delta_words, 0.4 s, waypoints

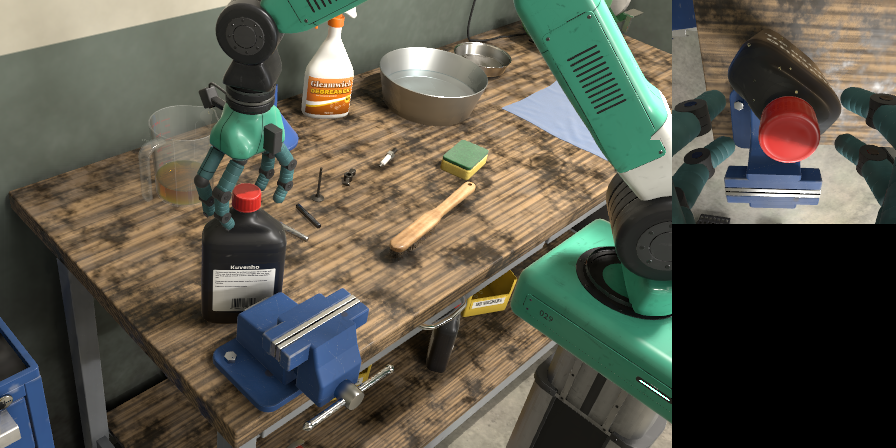R -54 592 804, 0 100 0, 67 0 74, 76, tips 19 -46 146, 18 46 146, -18 45 146, -18 -45 146. Camera 804, 7 61 79, 99 -12 0

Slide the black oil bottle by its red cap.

R up 14 tipaway 0 open 5t499498501i500503500m500503500r500497500
